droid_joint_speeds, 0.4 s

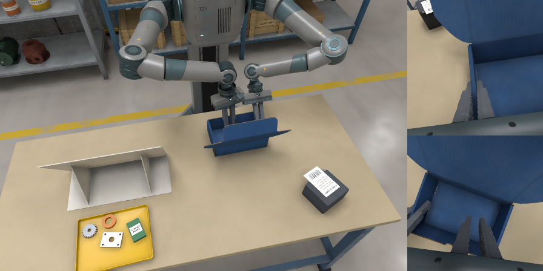R joints 95 22 -102 109 -98 76 -105, 574 -33 118, 15 5 -99, 23 -97 -1, 17. L joints 82 30 -117 133 23 -90 116, 553 123 38, 67 2 -74, 2 -100 0, 8. Torso joints 698. Base. Camera 1367 -258 1068, -62 9 -78, 18 98 -4

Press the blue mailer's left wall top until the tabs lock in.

[-0.05, -0.56, 0.06, -0.60, 0.29, 0.07, -0.85, 0.91, -0.01, 0.00, 0.00, 0.00, -0.01, 0.00, 0.00, 0.96, 0.003, 0.000, 0.000, 0.000]
